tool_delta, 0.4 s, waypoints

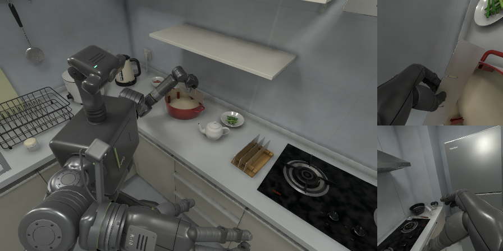R 49 332 148, 76 50 42, 63 -39 -67, 96, tips 15 -12 123, 21 106 124, 4 106 125, -13 107 122, -28 104 102. L 36 725 1198, -15 87 46, -90 8 -43, 0, tips 17 -45 122, 22 -58 125, 4 -55 123, -9 -38 58, -21 -38 54. Base. Camera 907, 2 66 75, 100 -3 0

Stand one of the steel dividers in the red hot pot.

R500500500500500500500 L463500534494498491500t499485493i499508497m501505498r500500500l500501501 B500500500
